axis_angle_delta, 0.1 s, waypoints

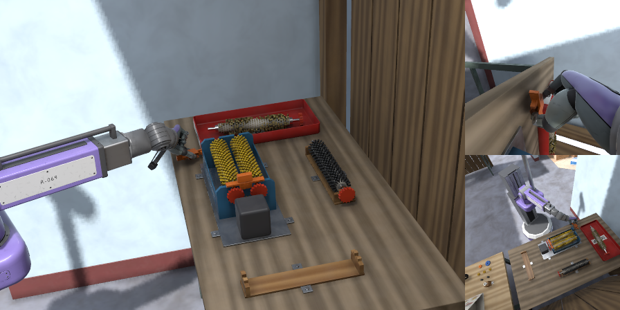R 732 107 30, 71 -6 -70, 10 99 1, 13, tips 16 21 122, 15 67 123, 7 33 70, -8 29 65, -17 31 56. Base. Camera -60 -1506 1042, 44 75 -50, 83 -55 -8

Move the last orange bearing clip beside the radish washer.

position: -1.3 -0.3 -1.0; rotation: 0.07 -0.08 0.99 9.4; gripper: 0.0; thumb: 0.1 1.9 -0.5; index: 0.3 -1.8 -0.4; middle: 0.0 0.0 0.0; ring: 0.0 0.0 -0.1; little: 0.1 -0.1 0.1
base: 0.0 0.0 0.0
